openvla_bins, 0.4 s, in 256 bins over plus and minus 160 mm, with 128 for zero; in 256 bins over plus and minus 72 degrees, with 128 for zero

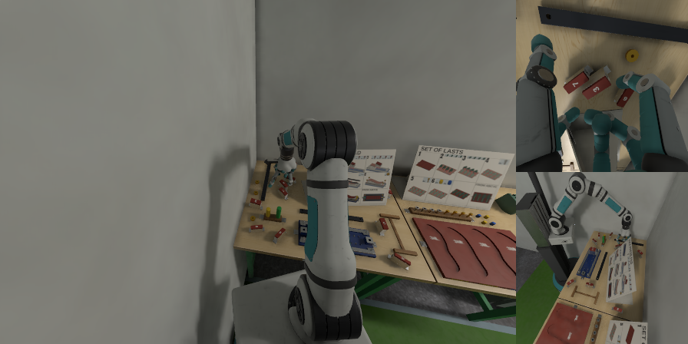R 154 28 948, 10 68 73, 84 -45 30, 80, tips 0 -107 138, 45 -14 147, -9 -13 117, 13 -18 90, -45 -15 146. Base. Camera 1574, 0 -72 -69

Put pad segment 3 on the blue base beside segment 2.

129 145 142 129 129 129 131 128 128 128 128 128 128 128 128 128 128 128 128 128 128 128 128 128 128
